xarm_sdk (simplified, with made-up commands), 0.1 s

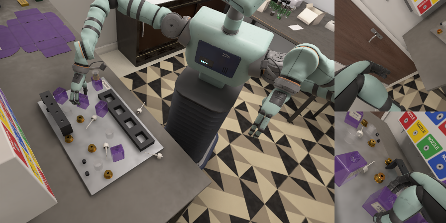R 504 -426 64, 0 0 -100, 98 19 0, 49, tips 13 9 105, 20 70 105, 5 70 105. L 414 226 311, 0 0 -100, -100 0 0, 81, tips 13 10 103, 18 -89 104, 3 -90 105. Base. Camera 905 119 784, -60 -22 -77, -49 86 14
right.set_servo_cartesian([504.2, -425.9, 64.3, -179.9, -0.1, 101.2])
right.set_gripper_position(513)
right.move_thumb(13.1, 8.7, 105.0)
right.move_index(20.2, 69.6, 105.3)
right.move_middle(5.3, 70.4, 105.4)
left.set_servo_cartesian([413.6, 226.2, 310.8, -179.9, -0.1, -90.0])
left.set_gripper_position(850)
left.move_thumb(12.7, 10.3, 103.3)
left.move_index(17.8, -89.1, 104.2)
left.move_middle(3.4, -89.6, 105.2)
base.move(0.0, 0.0, 0.0)

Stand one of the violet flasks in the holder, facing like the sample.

right.set_servo_cartesian([504.2, -426.3, 64.6, -179.9, 0.1, 101.1])
right.set_gripper_position(504)
right.move_thumb(13.1, 9.6, 105.0)
right.move_index(20.2, 68.2, 105.3)
right.move_middle(5.2, 69.0, 105.4)
left.set_servo_cartesian([413.5, 226.4, 310.8, -179.9, -0.1, -90.0])
base.move(0.1, 0.1, 0.0)
